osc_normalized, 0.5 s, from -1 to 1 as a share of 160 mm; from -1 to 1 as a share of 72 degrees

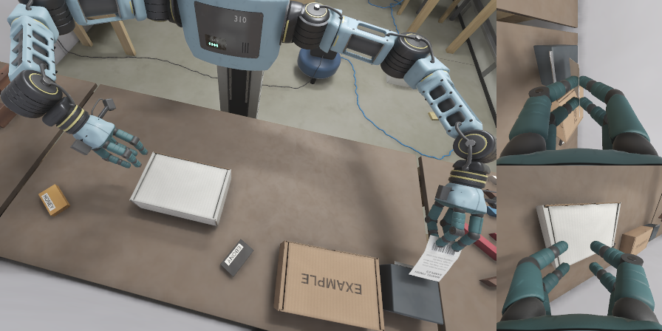R 540 -151 970, 4 57 -82, 5 82 57, 30, tips 19 -23 131, 19 23 131, -19 24 131, -19 -23 131. L 594 621 983, 85 -3 -53, 53 -2 85, 0, tips 18 5 132, 19 -7 130, -19 -6 130, -19 7 131. Base. Camera 758 163 1489, -45 -4 -89, -19 98 6

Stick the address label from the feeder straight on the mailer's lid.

[0.000, 0.000, 0.000, 0.000, 0.000, 0.000, 0.46, 0.000, 0.000, 0.000, 0.000, 0.000, 0.000, 0.000, 0.000, 0.000, 0.000, 0.000, 0.000, -0.021, -0.732, 0.018, -0.001, -0.003, 0.004, 1.00, 0.000, 0.000, 0.000, 0.000, 0.000, 0.000, 0.000, 0.000, 0.000, 0.000, 0.000, 0.000, 0.000, 0.000, 0.000]
